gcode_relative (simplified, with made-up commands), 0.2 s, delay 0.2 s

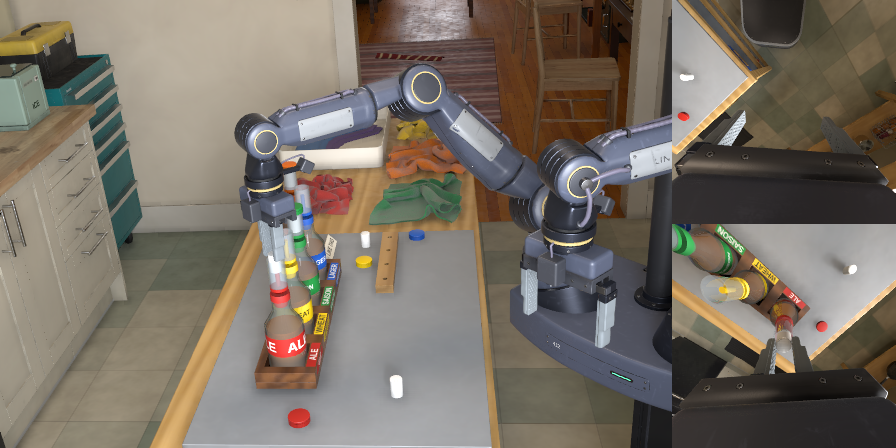R 536 -443 1141, 0 0 -100, 0 100 0, 22. L 429 120 1189, 0 0 -100, 0 100 0, 110. Base. Camera 1246 708 1829, -54 -72 -43, -77 63 -9

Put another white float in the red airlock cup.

T1 G91 G1 X0.4 Y0.3 Z-0.5 A0.1 B0.1 C0.0 S46.2
